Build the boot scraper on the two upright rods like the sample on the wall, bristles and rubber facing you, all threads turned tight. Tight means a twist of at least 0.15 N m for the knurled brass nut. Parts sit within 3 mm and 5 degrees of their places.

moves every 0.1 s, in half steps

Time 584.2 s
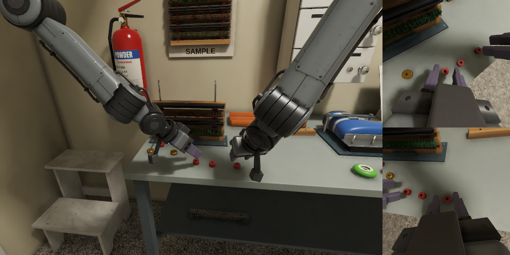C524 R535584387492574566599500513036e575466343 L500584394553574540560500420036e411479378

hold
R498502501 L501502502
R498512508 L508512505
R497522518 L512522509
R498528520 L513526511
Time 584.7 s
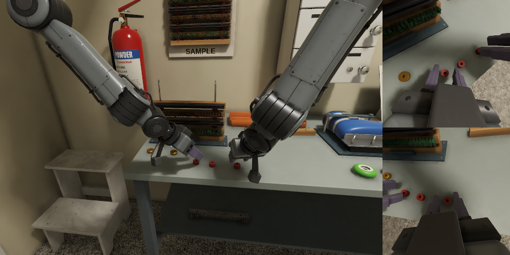C524 R535587389492574567599500512036e573468344 L502588395553574540560500420036e415479379

R498530515 L510528508
R498528508 L507528503
R499522503 L503522501
L500512500
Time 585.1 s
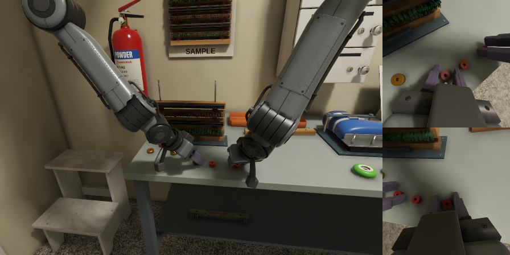C524 R534593391492574567599500513036e567471347 L503593396553574540560500420036e423480379

R500504500 L500504500
R500500500
R500500500500500500476 L501500502500500500476
hold
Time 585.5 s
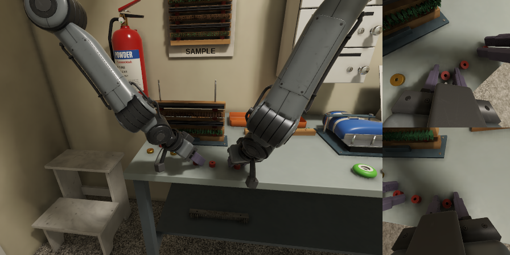C524 R534593391492574566599500513036e567471347 L503593396553574540560500420036e423480380

hold
hold
hold
hold
